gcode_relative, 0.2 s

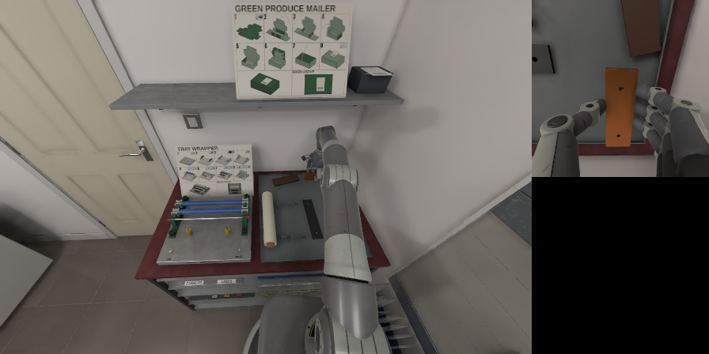R 839 -53 77, 4 1 -100, 99 15 4, 44, tips 0 -35 175, 30 33 178, 0 33 178, -30 33 178. Base. Camera 23 164 816, 72 7 -69, 10 -99 0

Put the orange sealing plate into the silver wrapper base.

G91 G1 X-20.5 Y21.5 Z29.2 A0.0 B0.0 C0.0 S29.3
